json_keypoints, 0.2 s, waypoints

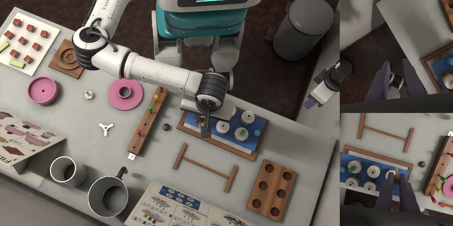R 465 -52 224, -1 -1 -100, -34 -94 1, 13. L 409 310 162, 0 0 -100, 64 -77 0, 28. Base. Camera 728 -157 1185, -29 1 -96, 7 100 -1
{"right": {"points": [465.6, -51.1, 343.7, 470.6, -36.8, 223.5, 459.4, -67.4, 223.9]}, "left": {"points": [408.9, 309.5, 282.5, 424.4, 291.5, 162.5, 394.0, 328.1, 162.5]}, "base": [0.0, 0.0, 0.000]}

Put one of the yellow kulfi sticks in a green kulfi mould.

{"right": {"points": [457.7, 1.7, 346.7, 461.0, 10.9, 226.7, 454.1, -7.9, 226.7]}, "left": {"points": [408.7, 309.7, 282.6, 424.3, 291.5, 162.7, 394.0, 328.2, 162.6]}}
